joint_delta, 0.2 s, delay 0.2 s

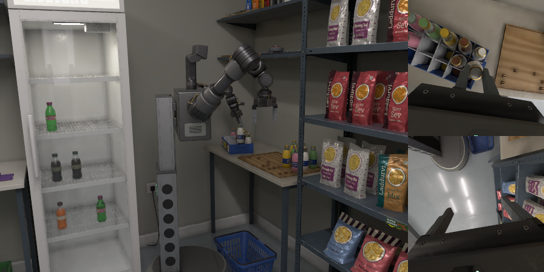R joints 148 40 -125 128 -69 37 -115, 398 -289 1203, -1 0 -100, 96 28 -1, 110. L joints 117 80 -118 94 -69 -5 -64, 498 620 1035, 37 8 -93, 22 -98 0, 29. Torso joints 785. Base. Camera -184 -2096 1499, 14 97 -20, 99 -15 -2

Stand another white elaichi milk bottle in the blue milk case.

R500501500501500500500500 L414500480497603479495490 B500500500
